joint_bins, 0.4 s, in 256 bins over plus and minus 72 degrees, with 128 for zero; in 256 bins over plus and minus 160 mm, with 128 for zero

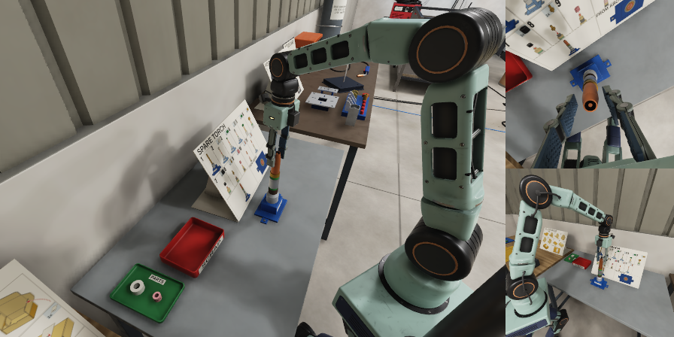R joints -15 17 -6 98 2 65 -14, 491 85 240, 0 0 -100, 39 -92 0, 49. Torso joints 304. Base. Camera -54 491 721, 68 -40 -62, -49 -87 3

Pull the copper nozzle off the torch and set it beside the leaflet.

128 131 128 132 128 121 128 90 128 128 128 128
